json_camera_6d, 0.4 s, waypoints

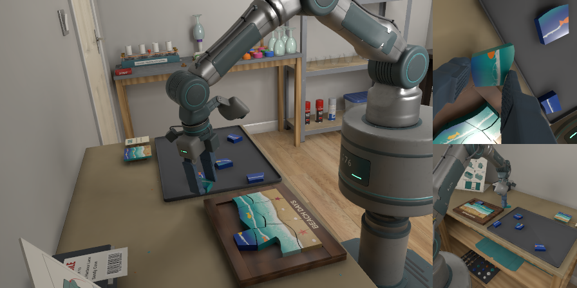R -17 85 927, 18 81 55, 54 -55 64, 43. Base. Camera 515, -8 -91 -40
{"arm": {"position": [-0.017, 0.085, 0.927], "rotation": [-0.821, -0.181, 0.541, 0.540, -0.552, 0.636], "gripper": 0.043}, "base": [0.000, 0.000, 0.000]}

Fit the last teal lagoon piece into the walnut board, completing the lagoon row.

{"arm": {"position": [0.062, 0.135, 0.801], "rotation": [-0.436, -0.341, 0.833, 0.865, -0.416, 0.282], "gripper": 0.039}, "base": [0.000, 0.000, 0.000]}
